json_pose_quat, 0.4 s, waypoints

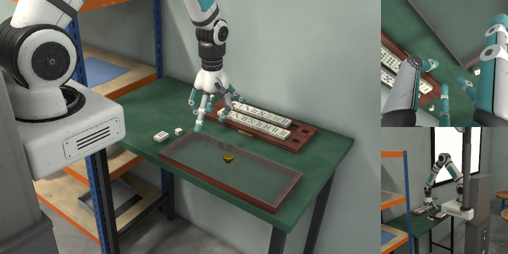R 537 -30 76, 2 -4 -100, -2 100 -4, 52, tips 0 -34 146, 111 -36 131, 20 28 147, -20 27 146, -110 -36 132. Base. Camera -209 -632 612, 63 58 -52, 68 -73 1
{"arm": {"position": [0.537, -0.030, 0.076], "rotation": [0.011, -0.012, 1.000, -0.018], "gripper": 0.052, "thumb": [0.000, -0.034, 0.146], "index": [0.111, -0.036, 0.131], "middle": [0.020, 0.028, 0.147], "ring": [-0.020, 0.027, 0.146], "little": [-0.110, -0.036, 0.132]}, "base": [0.000, 0.000, 0.000]}

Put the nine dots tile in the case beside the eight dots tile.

{"arm": {"position": [0.452, 0.036, 0.070], "rotation": [-0.003, -0.370, 0.929, -0.023], "index": [0.113, -0.037, 0.129], "little": [-0.113, -0.037, 0.128]}}
